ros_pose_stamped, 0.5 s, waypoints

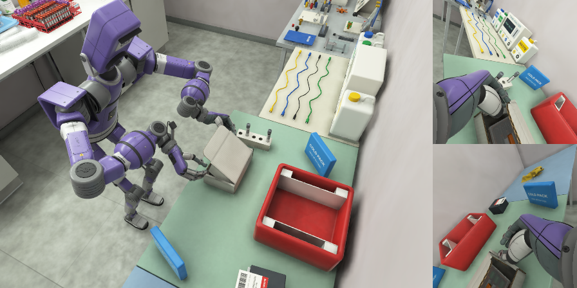R 570 -122 132, 78 43 -47, 39 -90 -18, 12, tips 15 33 124, 21 60 125, 4 62 125, -12 61 121. L 595 95 114, 81 -42 -41, -34 -91 26, 1, tips 15 -39 123, 21 -53 124, 4 -56 125, -13 -59 121. Base. Camera 872 -670 993, -27 59 -76, 91 42 0
right_pose: {position: {x: 0.5696, y: -0.1222, z: 0.1315}, orientation: {x: -0.847, y: -0.126, z: -0.485, w: 0.179}}
right_gripper: {position: 0.0125}
right_thumb: {thumb_x: 0.0148, thumb_y: 0.0335, thumb_z: 0.1237}
right_index: {index_x: 0.0208, index_y: 0.0604, index_z: 0.1249}
right_middle: {middle_x: 0.0045, middle_y: 0.0616, middle_z: 0.1252}
right_ring: {ring_x: -0.0125, ring_y: 0.0607, ring_z: 0.1212}
left_pose: {position: {x: 0.5948, y: 0.0955, z: 0.1140}, orientation: {x: 0.836, y: -0.078, z: 0.504, w: 0.203}}
left_gripper: {position: 0.0009}
left_thumb: {thumb_x: 0.0152, thumb_y: -0.0386, thumb_z: 0.1234}
left_index: {index_x: 0.0210, index_y: -0.0526, index_z: 0.1243}
left_middle: {middle_x: 0.0040, middle_y: -0.0564, middle_z: 0.1246}
left_ring: {ring_x: -0.0129, ring_y: -0.0586, ring_z: 0.1208}
base: {forward: 0.0000, left: 0.0000, turn_left: 0.000}

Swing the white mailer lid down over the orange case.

right_pose: {position: {x: 0.5628, y: -0.1227, z: 0.1673}, orientation: {x: -0.917, y: -0.145, z: -0.306, w: 0.213}}
right_gripper: {position: 0.0136}
right_thumb: {thumb_x: 0.0148, thumb_y: 0.0324, thumb_z: 0.1247}
right_index: {index_x: 0.0208, index_y: 0.0613, index_z: 0.1258}
right_ring: {ring_x: -0.0125, ring_y: 0.0612, ring_z: 0.1211}
left_pose: {position: {x: 0.5954, y: 0.0954, z: 0.1130}, orientation: {x: 0.837, y: -0.078, z: 0.502, w: 0.205}}
left_gripper: {position: 0.0000}
left_thumb: {thumb_x: 0.0169, thumb_y: -0.0522, thumb_z: 0.1186}
left_index: {index_x: 0.0207, index_y: -0.0485, index_z: 0.1229}
left_middle: {middle_x: 0.0043, middle_y: -0.0497, middle_z: 0.1212}
left_ring: {ring_x: -0.0129, ring_y: -0.0585, ring_z: 0.1207}
base: {forward: 0.0000, left: -0.0002, turn_left: 0.000}
